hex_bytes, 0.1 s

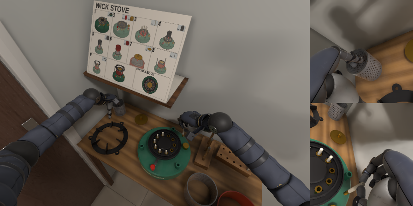R 134 574 383, -5 99 9, -50 -10 86, 0, tips 18 35 106, 19 55 107, 7 43 69, -10 41 61, -21 40 55. L -237 638 565, 0 100 0, -22 0 -98, 94, tips 15 8 124, 24 -102 126, 6 -102 126, -10 -40 66, -22 -39 60. Base. Camera 770, 0 72 69, 100 0 0

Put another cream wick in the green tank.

8898998427F88037DFFFF800800800800800800800800800800800800800800800800800800800800800054800800800800800800800800800800800800800800800800800800
